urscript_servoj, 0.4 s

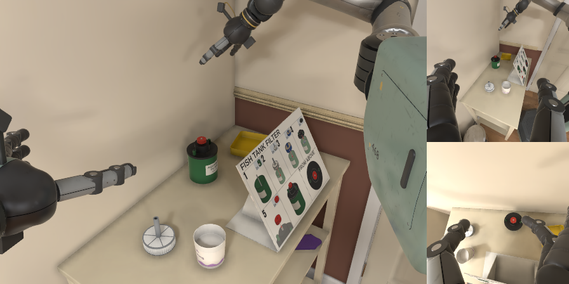R joints 90 114 -69 116 -67 -3 -152, 438 -623 1318, 68 -16 -72, -36 -92 -14, 85, tips 0 -56 145, 23 102 129, 0 47 146, -23 102 129. L joints 89 46 -66 82 -61 56 140, 579 86 1435, -15 -95 -29, -98 18 -7, 126, tips 0 76 145, 23 -74 147, 0 -74 147, -23 -74 147. Torso joints 920. Base. Camera 364 466 1713, 6 -84 -54, -100 -5 -3
servoj([1.5750, 1.9813, -1.2012, 2.0291, -1.1642, -0.0560, -2.6516]) # right
rq_move(82) # right
set_thumb([0.000, -0.056, 0.145]) # right
set_index([0.023, 0.102, 0.129]) # right
set_middle([0.000, 0.047, 0.146]) # right
set_ring([-0.023, 0.102, 0.129]) # right
servoj([1.5551, 0.8081, -1.1518, 1.4264, -1.0696, 0.9781, 2.4506]) # left
rq_move(0) # left
set_thumb([0.000, 0.076, 0.145]) # left
set_index([0.023, -0.074, 0.147]) # left
set_middle([0.000, -0.074, 0.147]) # left
set_ring([-0.023, -0.074, 0.147]) # left
set_torso([0.920])
set_base([0.000, 0.000, 0.0000])

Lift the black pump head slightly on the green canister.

servoj([1.4891, 1.8432, -1.2983, 1.8167, -1.1252, -0.0712, -2.4608]) # right
rq_move(116) # right
set_thumb([0.000, -0.047, 0.145]) # right
set_middle([0.000, 0.039, 0.146]) # right
servoj([1.5551, 0.8086, -1.1519, 1.4262, -1.0699, 0.9794, 2.4499]) # left
set_base([0.000, 0.000, 0.0005])
